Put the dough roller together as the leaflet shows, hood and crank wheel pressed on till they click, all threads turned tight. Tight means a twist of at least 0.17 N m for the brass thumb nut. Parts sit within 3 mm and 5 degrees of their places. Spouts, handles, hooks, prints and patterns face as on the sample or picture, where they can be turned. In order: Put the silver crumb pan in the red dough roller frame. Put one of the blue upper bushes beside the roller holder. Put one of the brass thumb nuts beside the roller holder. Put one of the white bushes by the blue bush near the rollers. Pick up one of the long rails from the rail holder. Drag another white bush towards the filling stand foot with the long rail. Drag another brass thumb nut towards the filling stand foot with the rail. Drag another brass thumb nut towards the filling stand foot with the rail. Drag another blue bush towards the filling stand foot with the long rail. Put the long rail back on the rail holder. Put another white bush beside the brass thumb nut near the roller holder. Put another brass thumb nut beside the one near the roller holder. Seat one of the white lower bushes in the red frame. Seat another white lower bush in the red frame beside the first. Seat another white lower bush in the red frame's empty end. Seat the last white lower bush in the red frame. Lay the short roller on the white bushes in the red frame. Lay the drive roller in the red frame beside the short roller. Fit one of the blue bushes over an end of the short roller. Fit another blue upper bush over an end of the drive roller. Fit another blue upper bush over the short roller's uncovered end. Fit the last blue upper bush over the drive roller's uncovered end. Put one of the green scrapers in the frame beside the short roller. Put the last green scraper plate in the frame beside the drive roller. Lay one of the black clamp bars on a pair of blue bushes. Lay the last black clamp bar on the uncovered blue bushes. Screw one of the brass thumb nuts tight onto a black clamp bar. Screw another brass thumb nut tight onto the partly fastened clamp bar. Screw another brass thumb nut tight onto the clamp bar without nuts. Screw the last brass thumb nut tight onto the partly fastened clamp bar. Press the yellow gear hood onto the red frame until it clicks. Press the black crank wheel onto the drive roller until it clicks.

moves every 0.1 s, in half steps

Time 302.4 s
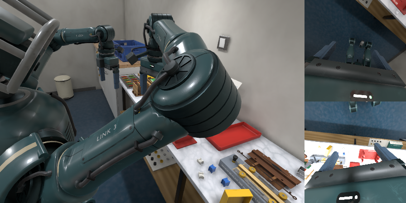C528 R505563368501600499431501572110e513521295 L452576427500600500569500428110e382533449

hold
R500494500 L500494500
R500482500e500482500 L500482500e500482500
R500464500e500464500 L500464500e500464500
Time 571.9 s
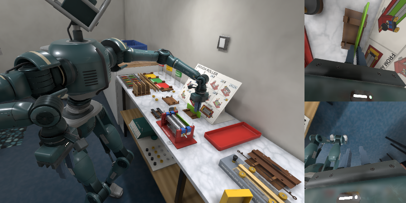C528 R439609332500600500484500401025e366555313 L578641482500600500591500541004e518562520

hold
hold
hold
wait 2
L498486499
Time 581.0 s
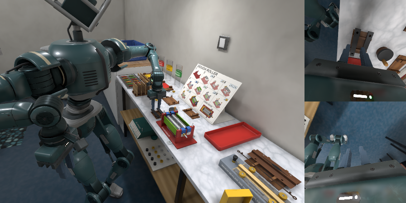C528 R439609332500600500484500401025e366555313 L510639479500600500591500541030e495559549

L500540500
L501518498
L500506500
hold
hold
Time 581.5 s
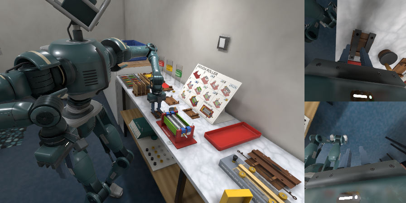C528 R439609332500600500484500401025e366555313 L510643479500600500591500541030e497559547

hold
L496508499500502500500
L494516498
L494522498
L498520499
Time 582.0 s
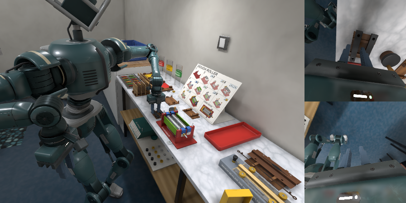C528 R439609332500600500484500401025e366555313 L509645479500600500591500540030e498560546

L498512499
hold
hold
L500500500500500500469
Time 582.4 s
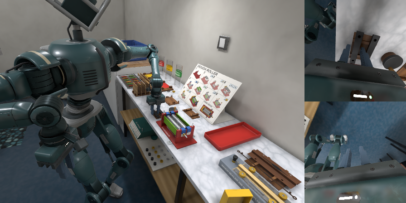C528 R439609332500600500484500401025e366555313 L509647478500600500592500540030e499560546

hold
hold
hold
hold
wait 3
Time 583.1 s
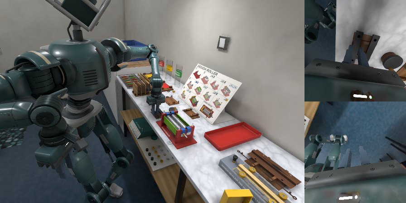C528 R439609332500600500484500401025e366555313 L509647478500600500591500540016e499560546

L500488500
L500472500
L500456500
L500442500
